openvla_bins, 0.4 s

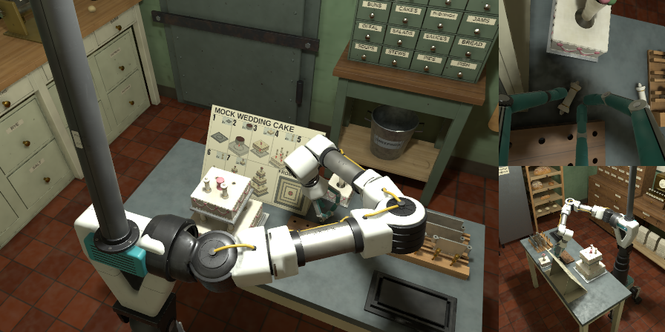R 269 148 1324, 43 53 73, 59 45 -67, 19, tips 0 -31 199, 8 5 199, -7 4 200. Base. Camera 1098, -3 -71 -70

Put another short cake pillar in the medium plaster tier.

128 128 128 128 128 127 26 128 131 128 128 128 128 128 128 128 128 128 128
